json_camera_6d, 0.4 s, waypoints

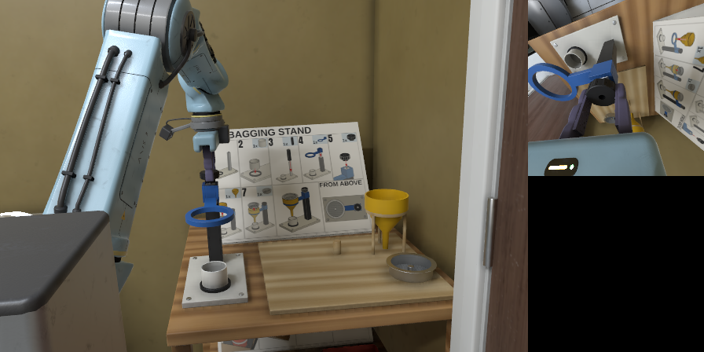R -111 -11 918, 6 97 23, -1 -22 97, 34. Base. Camera 1258, -5 -97 -23
{"arm": {"position": [-0.111, -0.011, 0.918], "rotation": [-0.998, 0.058, -0.002, -0.015, -0.225, 0.974], "gripper": 0.034}, "base": [0.000, 0.000, 0.000]}

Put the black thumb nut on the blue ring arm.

{"arm": {"position": [-0.099, -0.007, 0.911], "rotation": [-0.639, -0.135, 0.757, 0.768, -0.170, 0.618], "gripper": 0.025}, "base": [0.000, 0.000, 0.000]}
